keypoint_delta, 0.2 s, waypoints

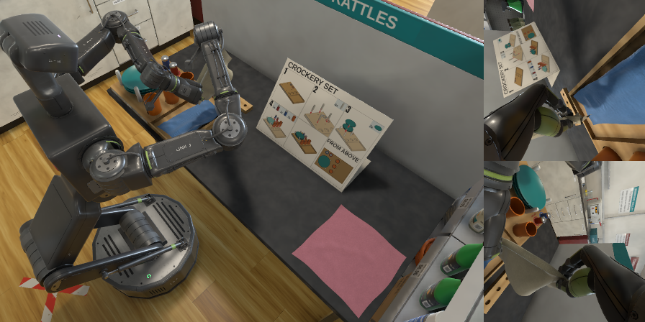R -96 675 945, 44 79 42, -69 0 73, 0, tips 15 35 125, 25 50 126, 6 49 126, -10 43 56, -22 41 51. L -177 824 875, 14 69 71, -88 -25 41, 0, tips 15 -34 125, 24 -47 125, 8 -49 126, -10 -42 56, -22 -42 51. Base. Camera 1753, 0 82 57, 100 0 0

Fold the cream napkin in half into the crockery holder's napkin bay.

R493496485516485508510485515t501514495i497492497m500493496r500500500l500500500 L516520498498470523500470526t501484495i499504498m498507496r500500500l500500500 B500501500
